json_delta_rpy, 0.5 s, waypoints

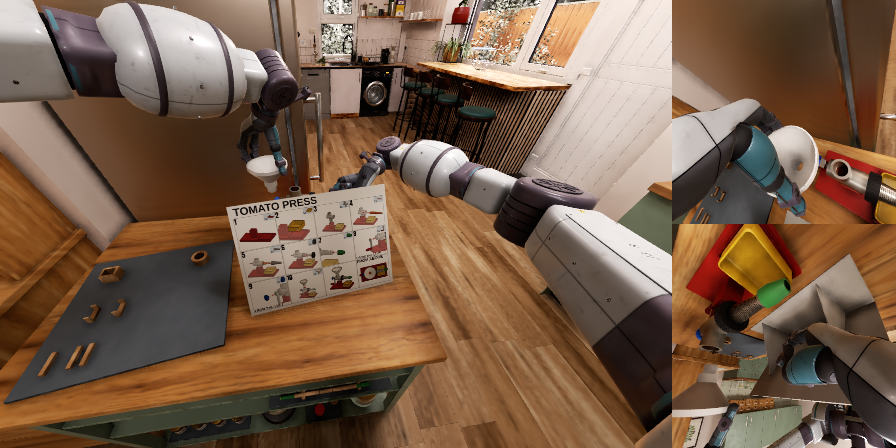R 796 -89 228, -29 92 26, -47 10 -88, 0, tips 44 96 117, 40 136 150, 8 50 80. L 870 89 288, -3 -1 -100, -70 -71 3, 115, tips 21 12 152, 30 -124 155, 6 -122 155. Base. Head -10 41. Camera 215 -14 593, 75 -13 -65, -17 -99 0

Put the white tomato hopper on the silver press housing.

{"right": {"position": {"x": 0.4, "y": -0.1, "z": -0.6}, "rotation": {"roll": -0.1, "pitch": 0.0, "yaw": 0.1}, "thumb": {"thumb_x": -0.1, "thumb_y": 0.0, "thumb_z": 0.0}, "index": {"index_x": -0.6, "index_y": -0.8, "index_z": -0.1}, "middle": {"middle_x": 0.0, "middle_y": 0.1, "middle_z": 0.0}}, "left": {"position": {"x": 28.1, "y": -70.7, "z": -5.5}, "rotation": {"roll": -0.4, "pitch": -0.4, "yaw": -6.4}, "grip": 0.84, "thumb": {"thumb_x": 0.5, "thumb_y": -14.7, "thumb_z": 4.0}, "index": {"index_x": -0.4, "index_y": 9.6, "index_z": 2.0}, "middle": {"middle_x": 0.2, "middle_y": 2.7, "middle_z": -0.2}}, "base": {"forward": 0.1, "left": 0.0, "turn_left": 0.0}}
